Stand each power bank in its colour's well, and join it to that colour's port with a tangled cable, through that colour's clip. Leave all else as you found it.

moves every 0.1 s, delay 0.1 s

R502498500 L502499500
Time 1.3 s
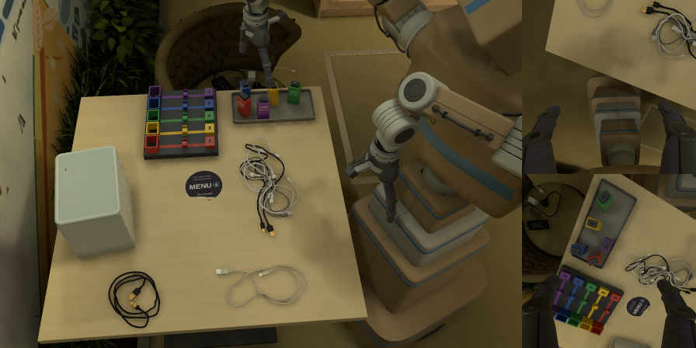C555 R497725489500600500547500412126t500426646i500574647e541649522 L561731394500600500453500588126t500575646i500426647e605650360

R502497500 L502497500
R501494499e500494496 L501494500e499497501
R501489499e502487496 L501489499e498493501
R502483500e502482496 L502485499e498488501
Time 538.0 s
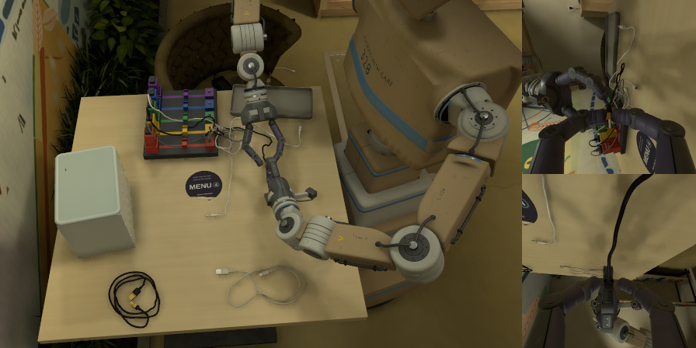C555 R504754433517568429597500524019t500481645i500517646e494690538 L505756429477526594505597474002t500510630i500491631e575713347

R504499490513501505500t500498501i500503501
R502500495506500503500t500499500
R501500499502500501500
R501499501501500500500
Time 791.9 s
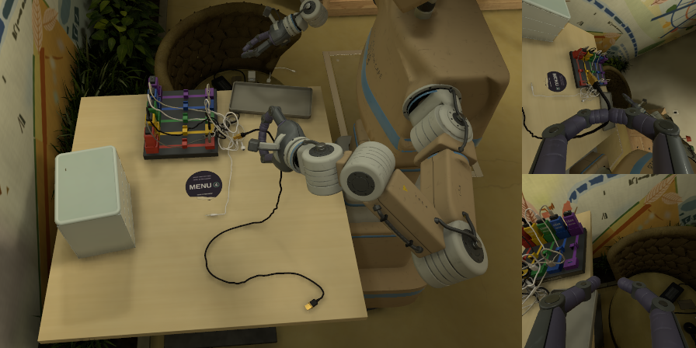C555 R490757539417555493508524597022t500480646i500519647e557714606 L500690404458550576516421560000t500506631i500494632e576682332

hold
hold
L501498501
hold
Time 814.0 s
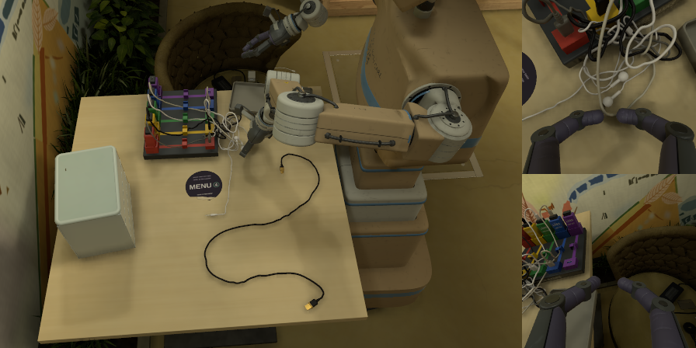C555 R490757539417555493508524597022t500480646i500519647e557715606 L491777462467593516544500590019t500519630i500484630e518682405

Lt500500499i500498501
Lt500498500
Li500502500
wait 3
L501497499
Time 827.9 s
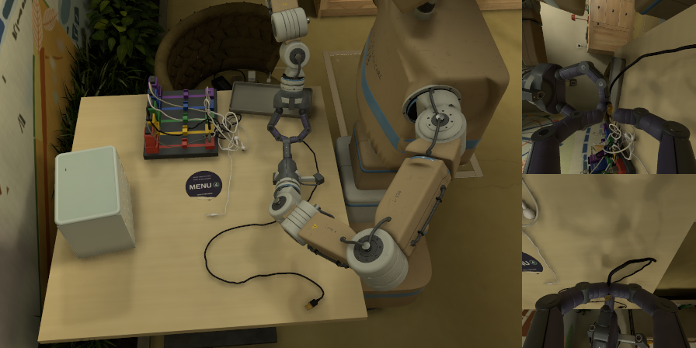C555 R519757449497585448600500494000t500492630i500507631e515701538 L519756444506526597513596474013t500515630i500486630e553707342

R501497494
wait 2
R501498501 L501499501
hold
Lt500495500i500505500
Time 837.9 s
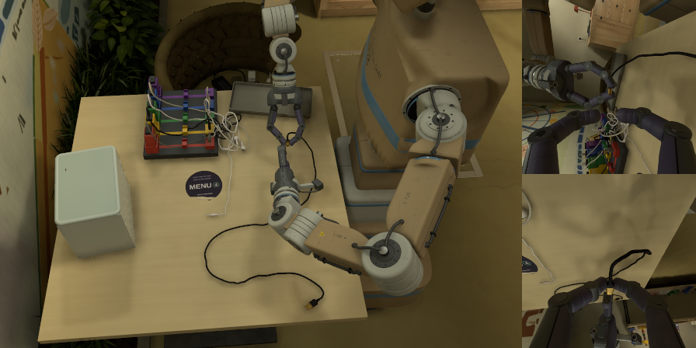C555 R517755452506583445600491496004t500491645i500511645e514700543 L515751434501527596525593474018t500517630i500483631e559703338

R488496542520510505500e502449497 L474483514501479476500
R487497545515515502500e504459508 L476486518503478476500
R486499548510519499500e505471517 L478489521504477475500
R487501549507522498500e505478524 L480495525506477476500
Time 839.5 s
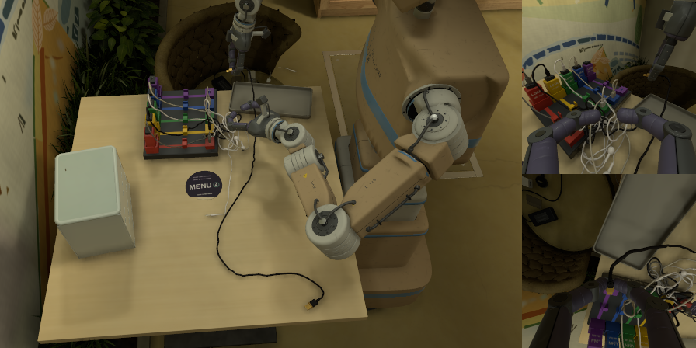C555 R478756519476597493527500404004t500491645i500511645e521670567 L484749471435531570573499568018t500517630i500483631e537723365

R463501493497506514500t500534475i500450456
R466503488497504514500
R469505486498503513500
R472507485498504510500
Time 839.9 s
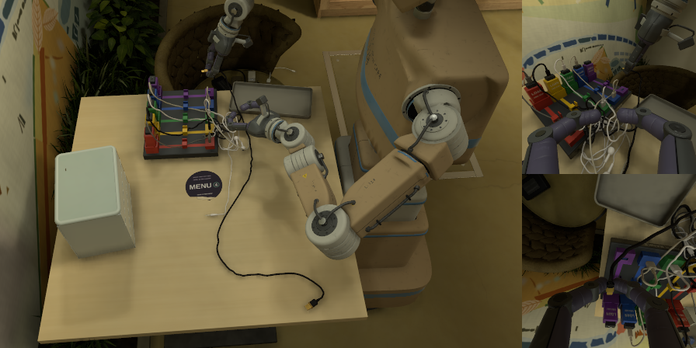C555 R463756518459591493518500402004t500491645i500511645e519675564 L484749471435531570573499568018t500517630i500483631e537723365

R475508486498505508500
R478509487499505507500
R481509488500504505500
R484509490500503503500
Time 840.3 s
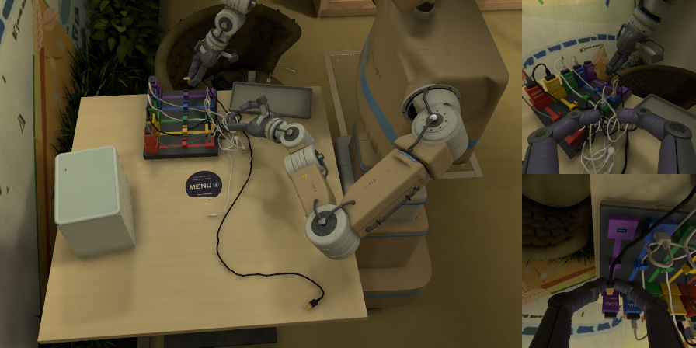C555 R449760513447585495510500401004t500491645i500511645e516681556 L484749471435531570573500568018t500517630i500483631e537723365

R487509493500502501500
R491506496
R495504498
R498501500500500501500
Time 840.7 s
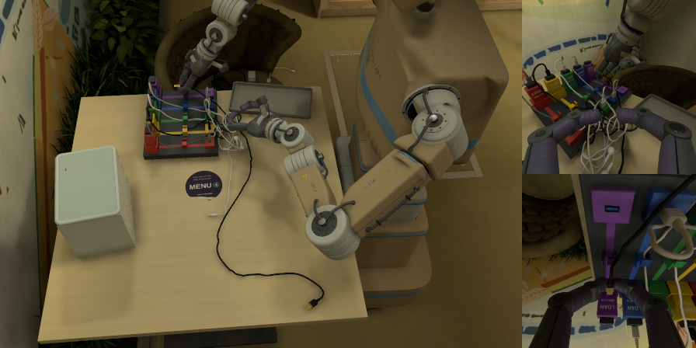C555 R442765509445583497506500400004t500491645i500511645e514685549 L484749471435531570573500568018t500517630i500483631e537723365

hold
hold
hold
hold
R501499500500497502500
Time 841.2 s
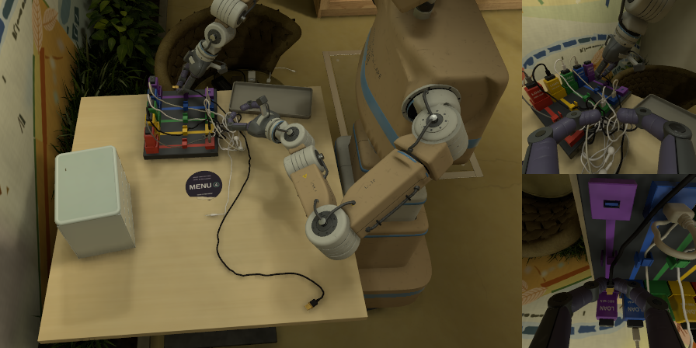C555 R441765509444583497506501400004t500491645i500511645e514686549 L484749471435531570573500568018t500517630i500483631e537723365

R501500500500495505500
R501501500500493507500
R501502499501491508500
R501502499501492507500
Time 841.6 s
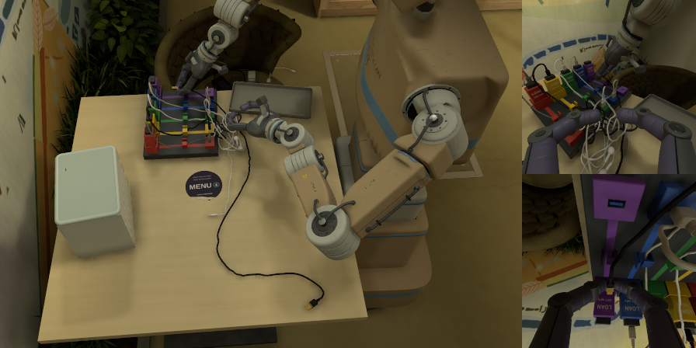C555 R440766509439579494513502401004t500491645i500511645e515686552 L484749471435531570573500568018t500517630i500483631e537723365

R501501499500493506500
R500502501
R500504502
R500503504
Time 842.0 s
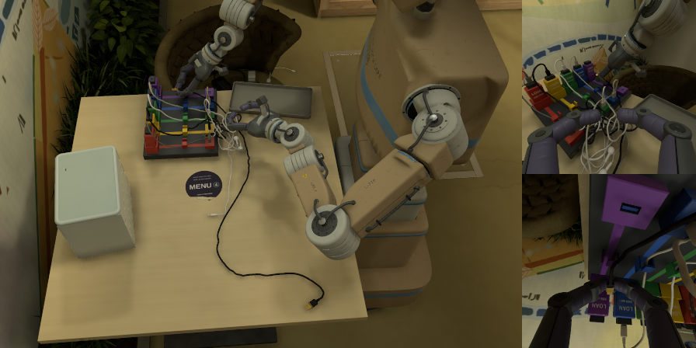C555 R440767508434574488522504403004t500491645i500511645e515688557 L484749471435531570573500568018t500517630i500483631e537723365

R500501505
R500500504
R500500503
R500500501
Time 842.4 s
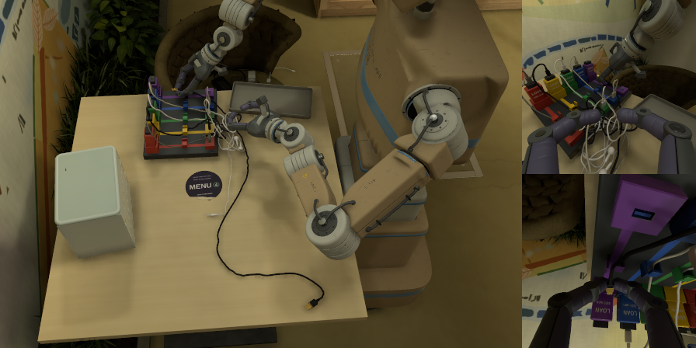C555 R439768510434574488522504403004t500491645i500511645e515689558 L484749471435531570573500568018t500517630i500483631e537723365

R501501500
R501503500
R500504500t500534476
R500504500500501500500
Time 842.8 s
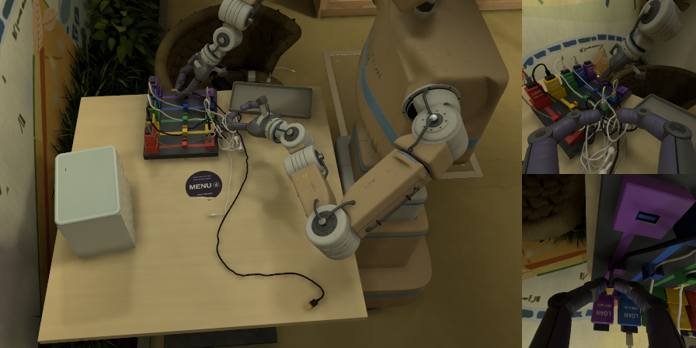C555 R439769510434574488522504403004t500491645i500511645e515690558 L484749471435531570573500568018t500517630i500483631e537723365

R500503500500503500500e499502493
R500502500e499502493
R500501500e499501494
Re499502495
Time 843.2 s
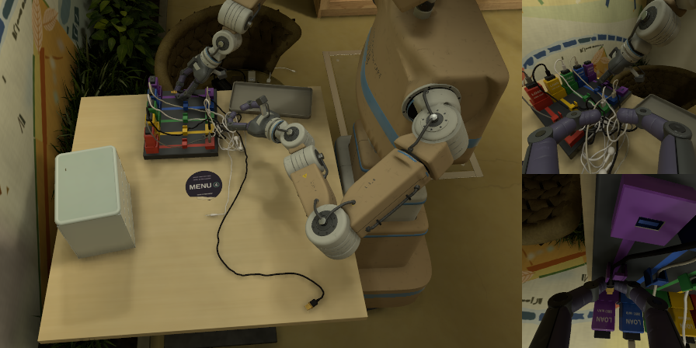C555 R439772510434574490520504402004t500491645i500511645e515691556 L484749471435531570573500568018t500517630i500483631e538723365

R500498499
R501498497
R501498495
R501499495
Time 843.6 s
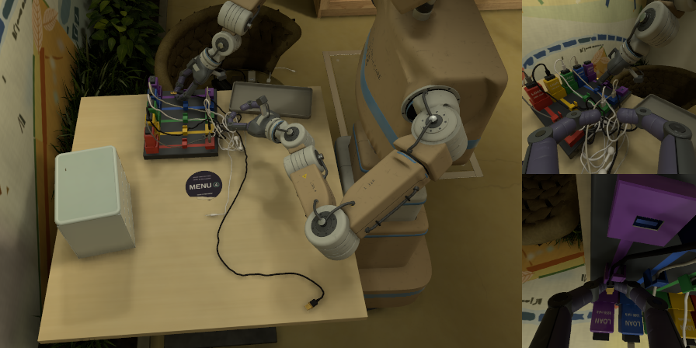C555 R438772510434574490520504402004t500491645i500511645e515691555 L484749471435531570573500568018t500517630i500483631e537723364

R500499494
R499499494
R498499496
hold
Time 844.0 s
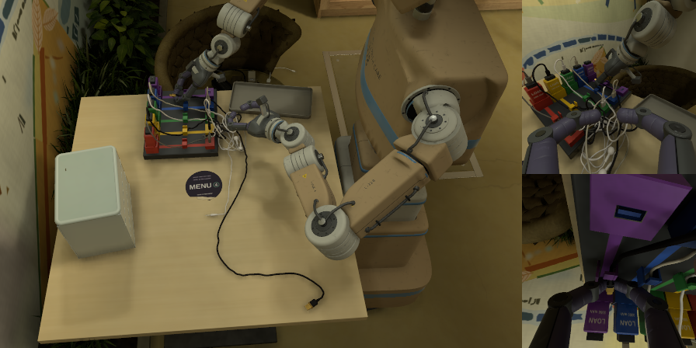C555 R438772507434574490519504402004t500491645i500511645e514691552 L484749471435531570573500568018t500517630i500483631e537723364

hold
hold
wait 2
R500497499
hold
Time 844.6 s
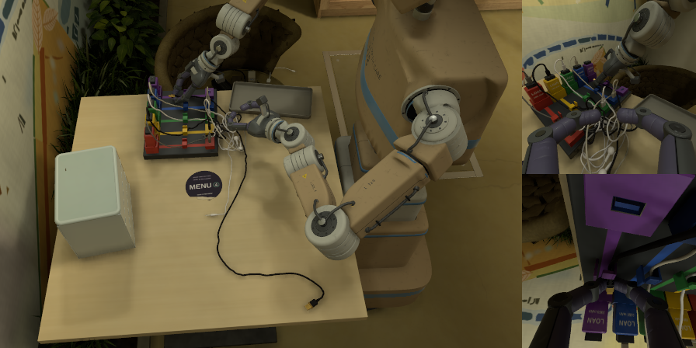C555 R437772507434574490520504402004t500491645i500511645e514692552 L484749471435531570573500568018t500517630i500483631e537723364

hold
R502499500
hold
Rt500534477i500450455
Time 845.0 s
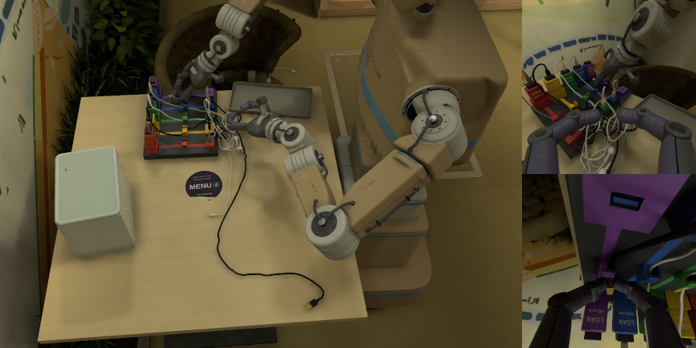C555 R437772507434574490520504402004t500491645i500511645e514691551 L484749471435531570573500568018t500517630i500483631e537723364

R501497500499503502500
R502495501497506503500
R502492501496509504500
R501490501496511505500
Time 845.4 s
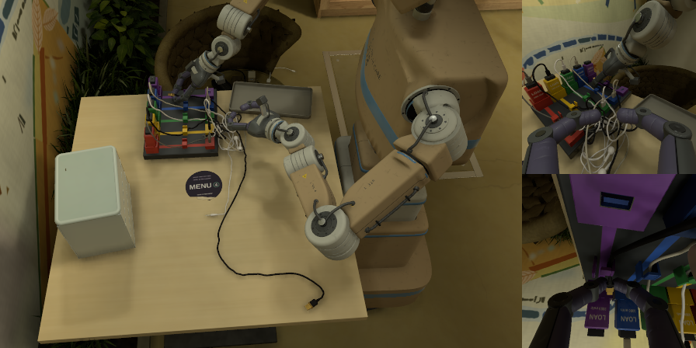C555 R437771507431572492513502401004t500491645i500511645e514692552 L484749471435531570573500568018t500517630i500483631e537723364

R500486500496508506500
R499482500497505508500
R498478500498503512500
R497475499499501515500
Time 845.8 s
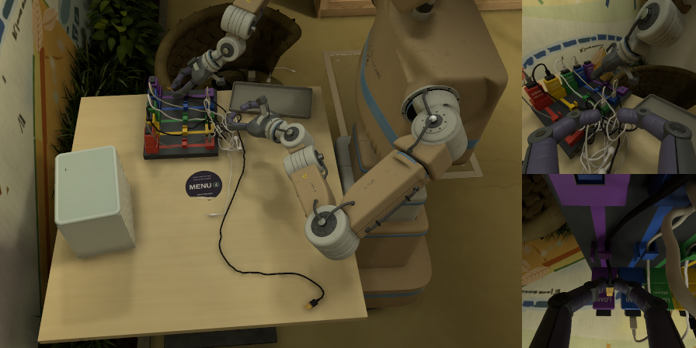C555 R436766507425566496503498400004t500491645i500511645e514691552 L484749471435531570573500568018t500517630i500483631e537723364

R497473499499500516500
R497472500498500515500e502492503
R495471500498500512500
R494469499499500509500
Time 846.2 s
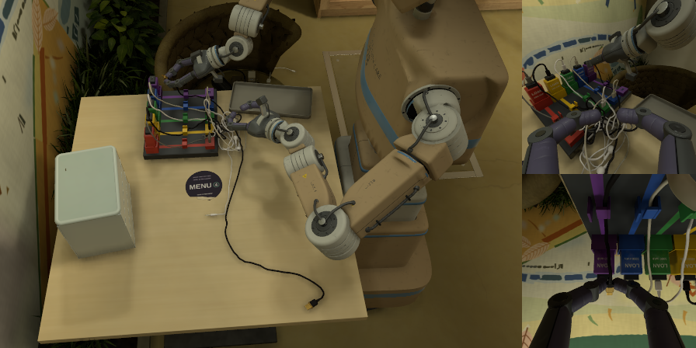C555 R434753507411545496503497400004t500491645i500511645e515689555 L484749471435531570573500568018t500517630i500483631e537723364

R494469499500500507500
R494471498500500505500
R496477499
R498485500500500501500
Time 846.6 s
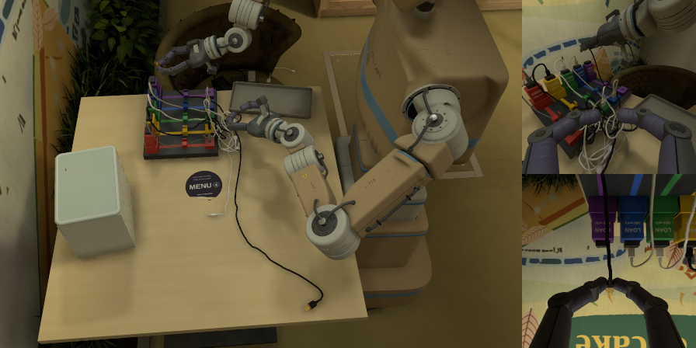C555 R430740506407536496503497400004t500491645i500511645e516684556 L484749471435531570573500568018t500517630i500483631e537723365

R499492500500500501500
hold
hold
hold
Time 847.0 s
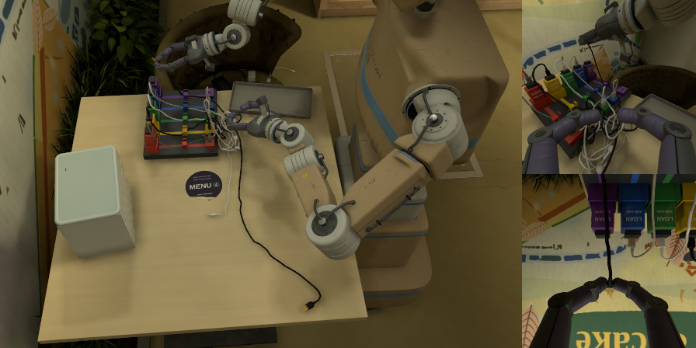C555 R430738506407536496503497400004t500491645i500511645e516683556 L484749471435531570573500568018t500517630i500483631e537723365

hold
hold
R502499500
hold
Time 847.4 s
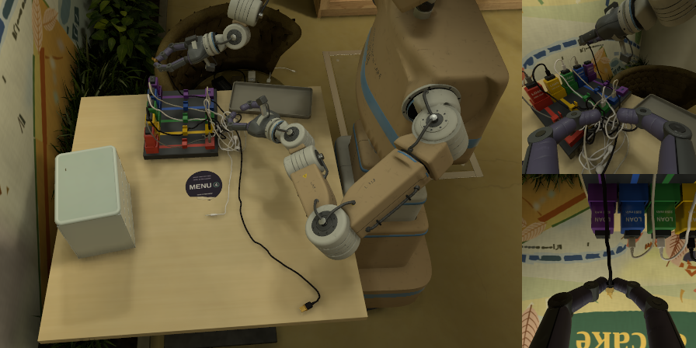C555 R430738506407536496503497400004t500491645i500511645e516683556 L484749471435531570573500568018t500517630i500483631e537723365

hold
hold
hold
hold
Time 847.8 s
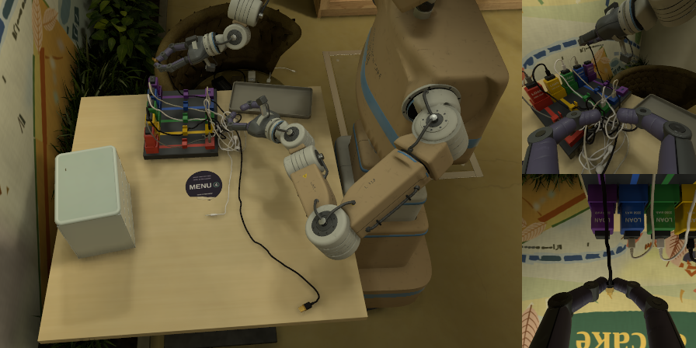C555 R430738506407536496503497400004t500491645i500511645e516683556 L484749471435531570573500568018t500517630i500483631e537723365

R500495500
R499492500499500500500
R498488499497501500500e500495497
R497486499494502500500
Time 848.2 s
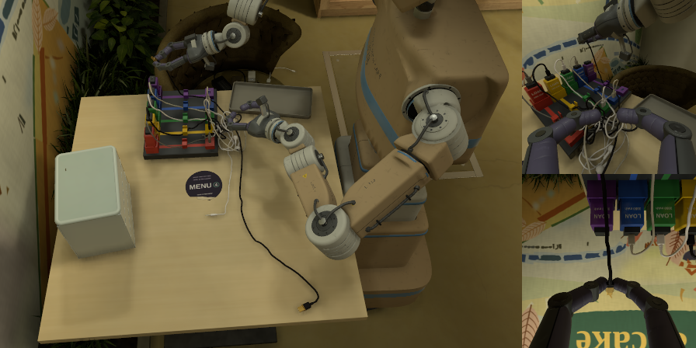C555 R429737506407536496503496400004t500491645i500511645e516682557 L484749471435531570573500568018t500517630i500483631e537723365

R496488500486505499500
R497493501477508499500
R497497502470510499500
R498499502466512499500e501519508
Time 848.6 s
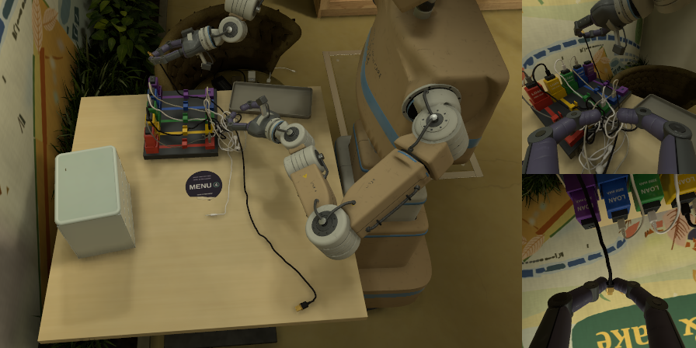C555 R427733506406535495494470405004t500491645i500511645e516683558 L484749471435531570573500568018t500517630i500483631e538723365

R498501502464513499500
R498501502464513499500
R498501502465512499500
R499502502464512499500e502519505
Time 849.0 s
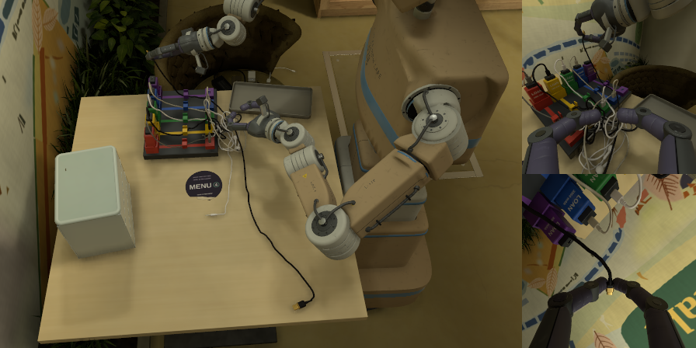C555 R426734507406533495478426436004t500491645i500511645e517692562 L484749471435531570573500568018t500517630i500483631e537723365

R499502501463512499500
R500502500464511499500
R500503501464511499500
R500503501464511499500
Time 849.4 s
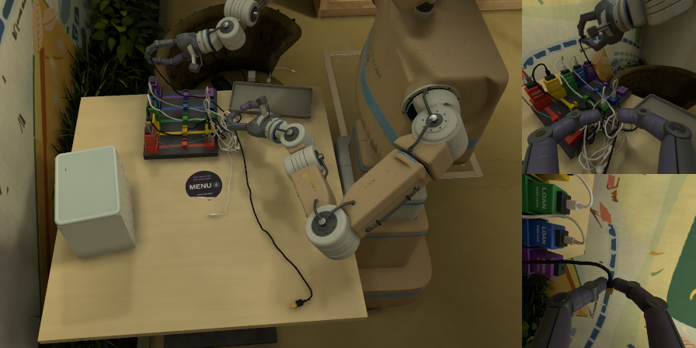C555 R425735507405531494470405489004t500491645i500511645e518702565 L484749471435531570573500568018t500517630i500483631e537723365

R500503501464511499500e505520500
R500503501464511499500
R500502501464510499500
R500503500464510499500e506520497
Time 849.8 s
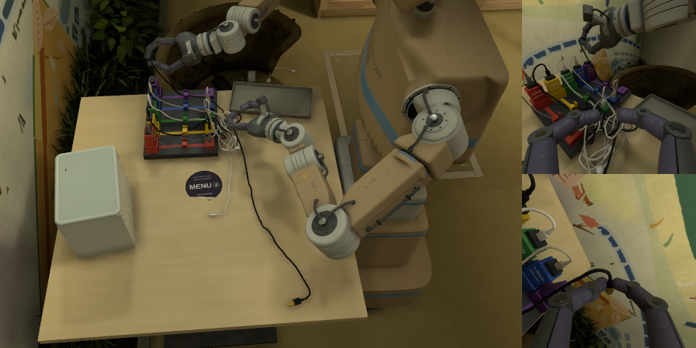C555 R424737508404529494472416546004t500491645i500511645e520711566 L484749471435531570573500568018t500517630i500483631e537723365

R500502500464510499500
R500503500464510499500
R500503501464510499500t500536473i500451458e507520493
R500503501465509498500
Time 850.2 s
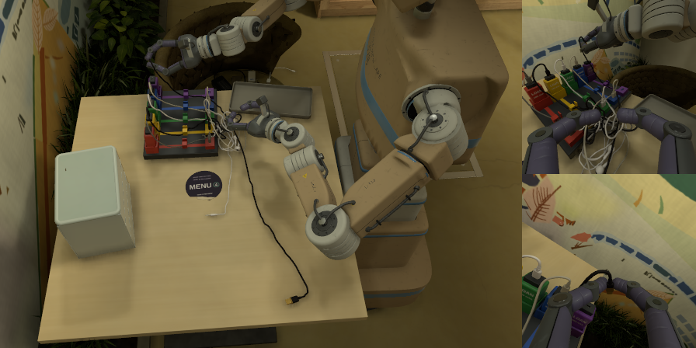C555 R424739508404526494482454587004t500491645i500511645e523721564 L484749471435531570573500568018t500517630i500483631e537723365

R499504501468508498500
R499508501472507499500
R500511500481505500500
R501513501489503500500e504507494
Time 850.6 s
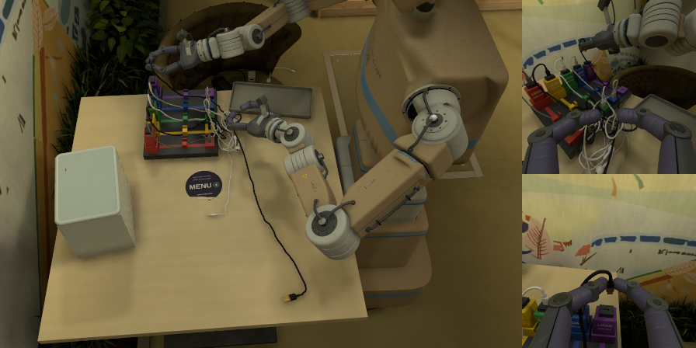C555 R423743508403525493492498600003t500491645i500511645e527729561 L484749471435531570573500568018t500517630i500483631e537723365

R501511500
R501507500
R501503500500500500500
hold
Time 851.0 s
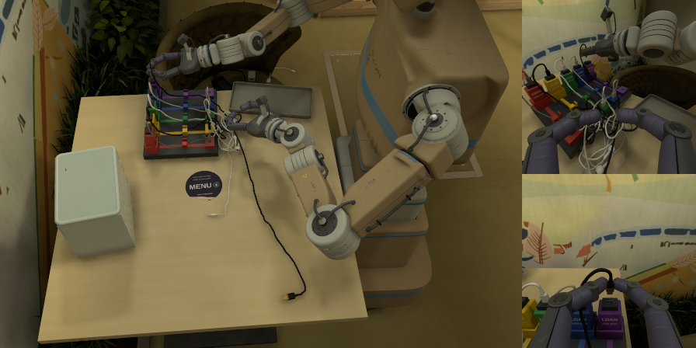C555 R423747508403524493494504600003t500491645i500512645e528732559 L484749471435531570573500568018t500517630i500483631e537723365

hold
hold
hold
R501500500501501499500
